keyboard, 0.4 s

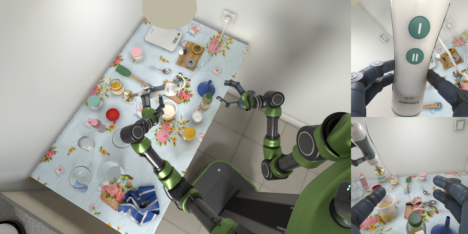R 263 952 440, -87 8 48, 48 0 88, 72, tips 0 -45 145, 12 44 147, -12 44 147. L -63 914 408, 16 7 98, 67 73 -16, 41, tips 0 31 145, 12 -26 146, -12 -28 145. Base. Camera 1264, 3 95 30, 100 -3 0

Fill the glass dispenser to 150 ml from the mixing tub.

L> a31 f20 s22 i1 e4 j16 x15 middle 0 -1 1
